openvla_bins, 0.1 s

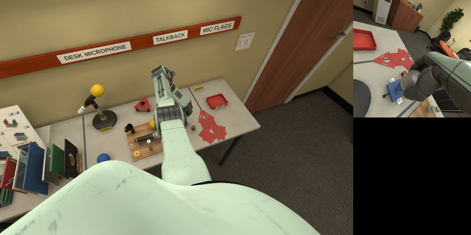R 32 -44 967, 0 57 82, 84 44 -31, 51, tips 19 20 149, 31 90 150, 8 90 150, -14 52 68. Base. Head 46 55. Camera 915, 0 -57 -82

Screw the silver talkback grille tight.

128 128 128 128 120 117 122 128 126 128 128 130 128 128 130 128 128 128 129 128 128 128 128 128
